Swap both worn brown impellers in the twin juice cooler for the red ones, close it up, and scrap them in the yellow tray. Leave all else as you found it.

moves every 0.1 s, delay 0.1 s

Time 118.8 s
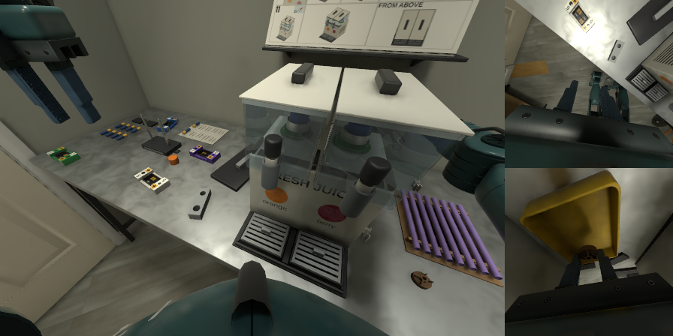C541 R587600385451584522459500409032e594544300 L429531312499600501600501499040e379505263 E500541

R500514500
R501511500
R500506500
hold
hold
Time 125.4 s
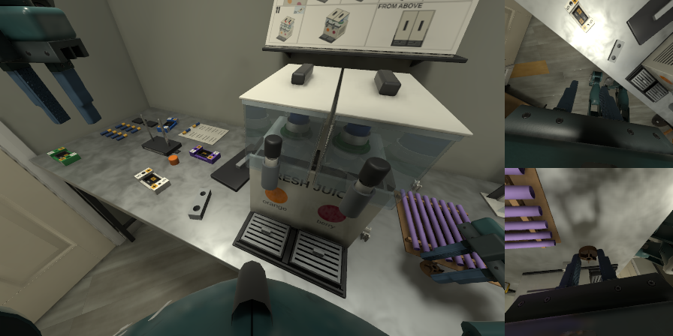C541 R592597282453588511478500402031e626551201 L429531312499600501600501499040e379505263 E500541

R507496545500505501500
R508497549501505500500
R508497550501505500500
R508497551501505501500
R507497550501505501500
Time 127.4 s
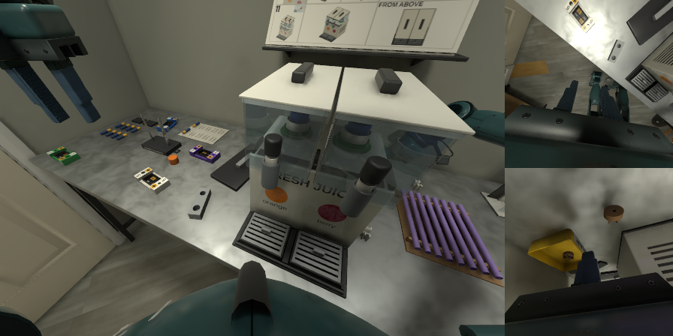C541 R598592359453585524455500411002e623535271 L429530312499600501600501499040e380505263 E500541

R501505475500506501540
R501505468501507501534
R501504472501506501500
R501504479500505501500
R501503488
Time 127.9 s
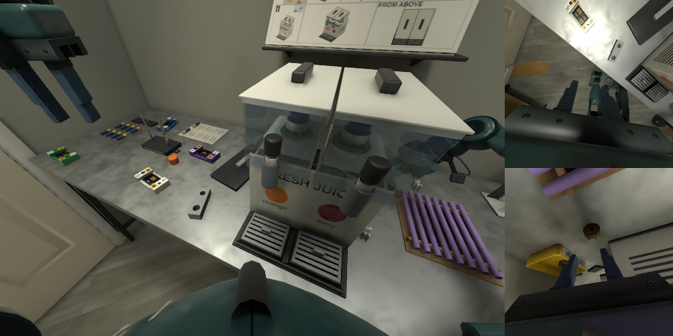C541 R598594346455584530445501416047e630537255 L429530312499600501600501499040e380505263 E500541

hold
hold
hold
hold
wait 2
R500513500
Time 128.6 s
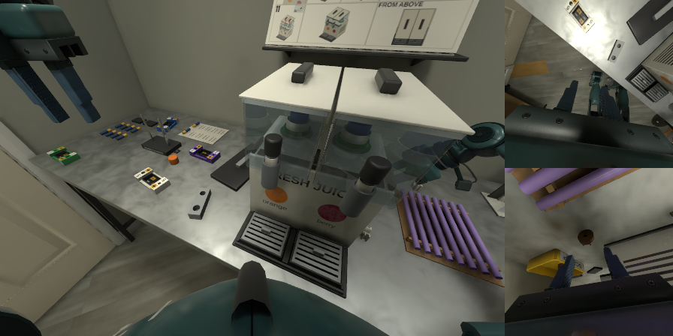C541 R599595343455584531444500417054e631538252 L429530312499600501600501499040e380505263 E500541

R499525500500499500500
R499525500
R500520500
R500514500
R500510500
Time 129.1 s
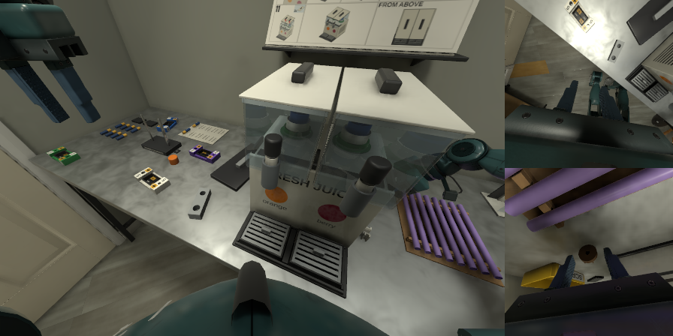C541 R598605343455584530444500417054e631539254 L429530312499600501600501499040e380505263 E500541

R500506500
hold
hold
R500500500500500500460
R500500500500500500460
R500500500500500500460
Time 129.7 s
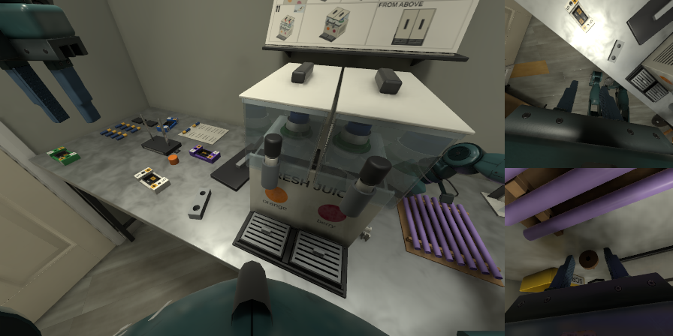C541 R598608343455584530444500417052e631540254 L429530312499600501600501499040e380505263 E500541

R500499500500500500460
R500499500500500500466
hold
hold
hold
R500489500
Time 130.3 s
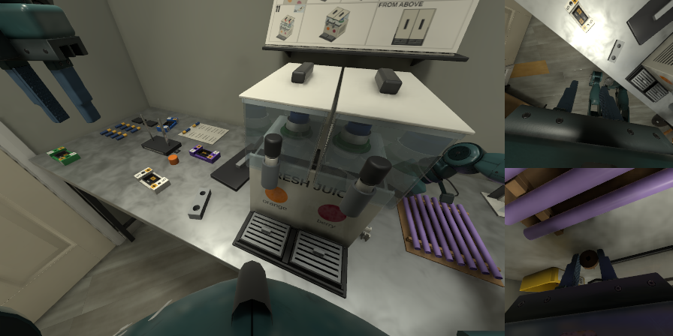C541 R598607343455584530444500417032e631540254 L429530312499600501600501499040e380505263 E500541

R500476500
R500468501
R500468504e499492501
R499475511500499500500e497491509
R499483520e494492520
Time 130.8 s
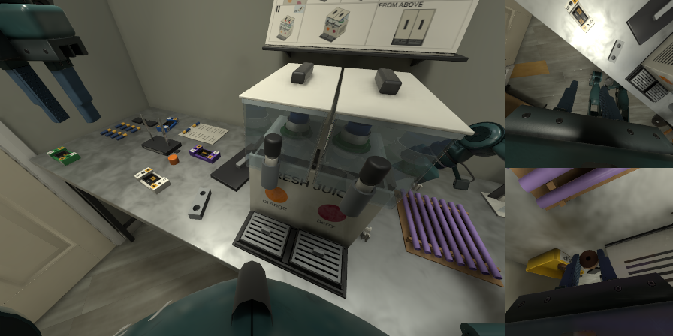C541 R598594345455584531444500417032e631538253 L429531312499600501600501499040e380505263 E500541

R499493533500499500500e488493533
R499500543
R499502548500499499500
R499503549500498499500
R499505545
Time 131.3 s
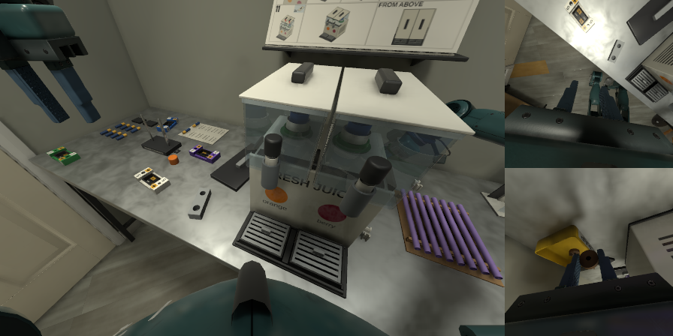C541 R598591365454584528447499415032e623535272 L429531312499600501600501499040e379505263 E500541

R498509538501499500500
R499517524
R500523512
R501523505
R501521501
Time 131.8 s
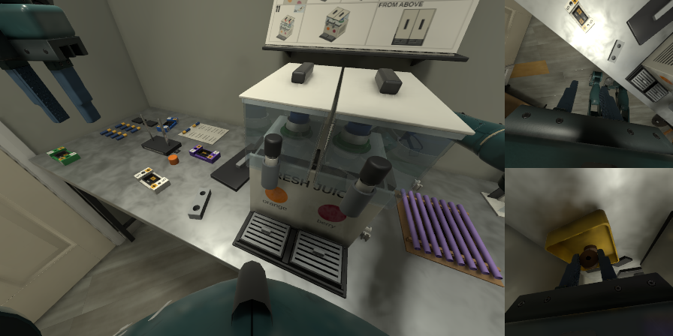C541 R597600380453584528448500415032e607541291 L429531312499600501600501499040e379505263 E500541

R500516500
R500512500
hold
R500502500
hold
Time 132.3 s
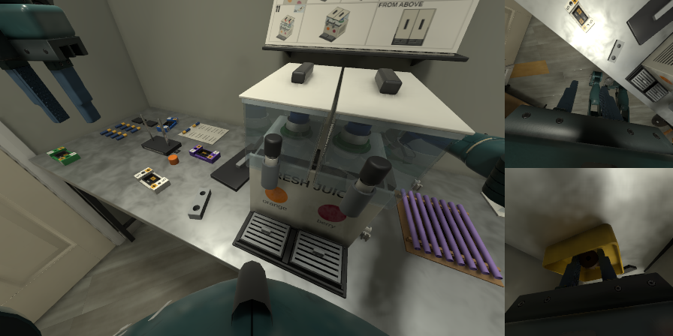C541 R597607380453584528448500415032e606546292 L429531312499600501600501499040e380505263 E500541

hold
R500500500500500500511
hold
hold
hold
R500492500e501492500
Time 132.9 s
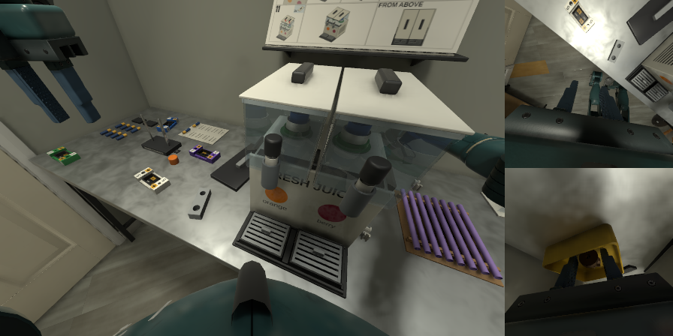C541 R597607380453584528448500415043e606546292 L429531312499600501600501499040e380505263 E500541

R500478500
R501468498
R504467496
R509470490
R517475482
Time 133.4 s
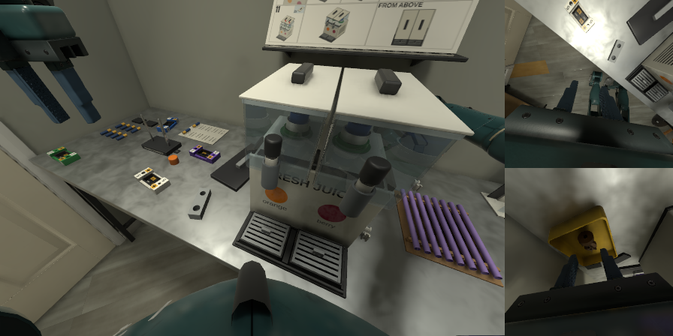C541 R598593379453584528448500415043e608539290 L429531312499600501600501499040e379505263 E500541

R525478474
R529479470
R531478468e521490471
R532477467e518490471
R527480471
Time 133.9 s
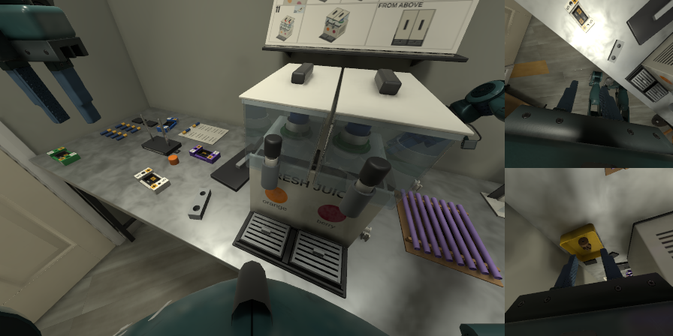C541 R613580363454584529448500415043e620533276 L429531312499600501600501499040e379505263 E500541

R521486478
R513491487
R506496494
hold
hold
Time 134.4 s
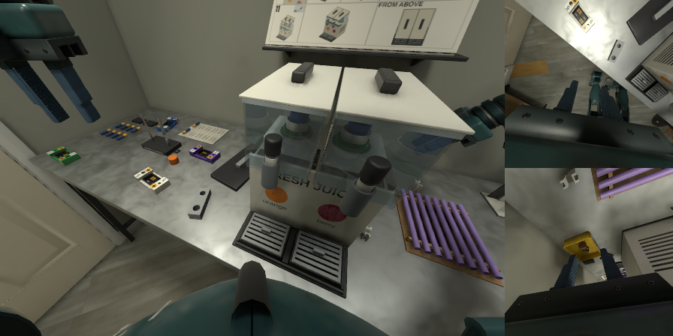C541 R622574355454584529448500415043e625531267 L429530312499600501600501499040e380505263 E500541

hold
hold
hold
hold
hold
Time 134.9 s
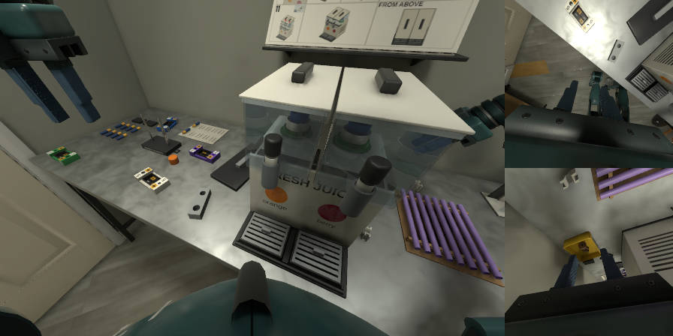C541 R621574355454584528448500415043e625531267 L429530312499600501600501499040e380505263 E500541

hold
hold
hold
hold
hold
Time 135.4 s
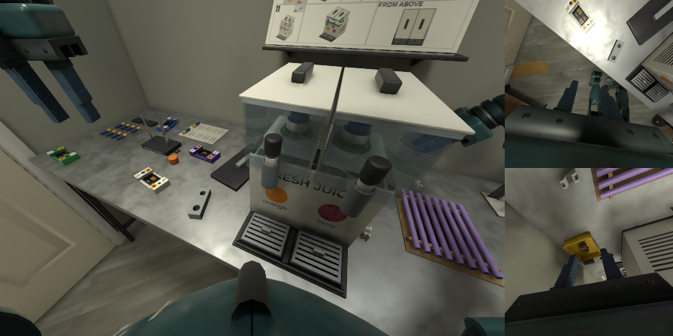C541 R621574355454584528448500415043e625531267 L429530312499600501600501499040e380505263 E500541

done
